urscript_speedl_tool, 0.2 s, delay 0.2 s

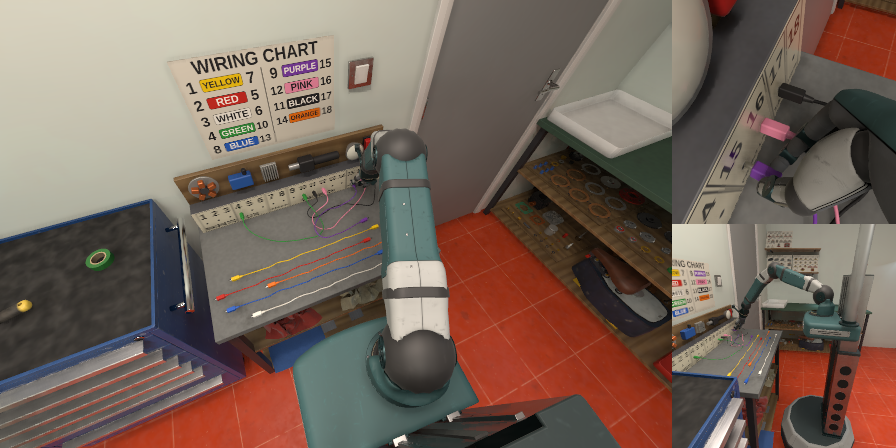R 77 778 784, -61 74 28, 79 51 34, 1, tips 17 36 124, 16 58 125, 7 46 62. Base. Camera 828, 0 80 60, 100 0 0

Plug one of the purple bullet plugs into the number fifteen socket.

speedl(in_tool([0.006, 0.001, 0.008, 0.00, 0.42, -0.01]), a=5)
rq_move(255)
set_thumb([-0.004, 0.014, -0.005])
set_index([0.006, -0.015, -0.004])
set_middle([0.000, 0.000, 0.000])
set_base([0.000, 0.000, 0.00])
